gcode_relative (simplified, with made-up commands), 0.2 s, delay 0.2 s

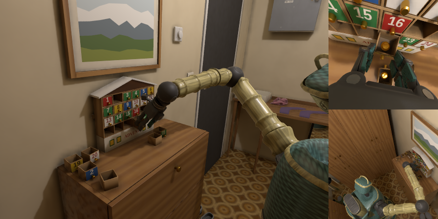R 741 -176 98, 57 -24 -79, -40 -92 -1, 49. Camera 367 634 468, 30 -90 -32, -94 -33 3

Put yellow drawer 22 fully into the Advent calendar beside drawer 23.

G91 G1 X2.7 Y-2.3 Z2.4 A0.7 B1.6 C1.6 S37.2
